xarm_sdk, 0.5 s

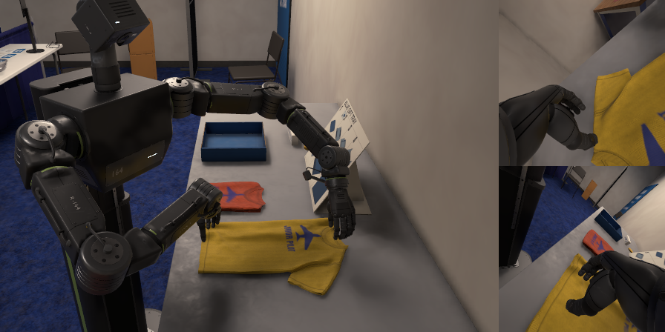R 268 87 92, 0 0 -100, -60 80 0, 44, tips 13 11 104, 18 68 105, 3 68 105, -11 68 102, -23 70 91. L 557 305 92, -1 0 -100, -69 73 1, 44, tips 13 -11 104, 17 -67 105, 4 -68 105, -11 -68 102, -23 -70 92. Base. Camera 933 -640 808, -51 72 -46, 82 58 1
right.set_servo_cartesian([268.1, 87.0, 91.9, 179.7, 0.0, -143.0])
right.set_gripper_position(463)
right.move_thumb(12.8, 11.1, 104.2)
right.move_index(17.5, 67.5, 105.4)
right.move_middle(3.4, 67.6, 104.9)
right.move_ring(-10.8, 68.3, 102.1)
right.move_little(-23.1, 69.7, 91.5)
left.set_servo_cartesian([556.7, 305.1, 92.3, 179.6, -0.1, -136.7])
left.set_gripper_position(466)
left.move_thumb(12.6, -10.9, 104.2)
left.move_index(17.2, -67.4, 105.2)
left.move_middle(3.5, -68.0, 105.2)
left.move_ring(-10.7, -67.8, 102.5)
left.move_little(-23.4, -69.6, 91.9)
base.move(0.0, 0.0, 0.0)

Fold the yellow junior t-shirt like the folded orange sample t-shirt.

right.set_servo_cartesian([274.0, 79.7, 86.1, 180.0, -0.2, -142.9])
right.set_gripper_position(461)
right.move_thumb(12.7, 11.1, 104.2)
right.move_index(17.5, 67.4, 105.4)
right.move_middle(3.2, 68.3, 105.4)
right.move_ring(-10.6, 67.6, 102.3)
right.move_little(-22.9, 69.4, 92.1)
left.set_servo_cartesian([562.4, 298.3, 86.3, 179.9, 0.1, -136.7])
left.set_gripper_position(465)
left.move_thumb(12.5, -11.1, 104.2)
left.move_middle(3.4, -67.7, 104.9)
left.move_ring(-10.6, -68.0, 102.5)
left.move_little(-23.4, -69.3, 91.8)
base.move(0.1, 0.0, 0.0)
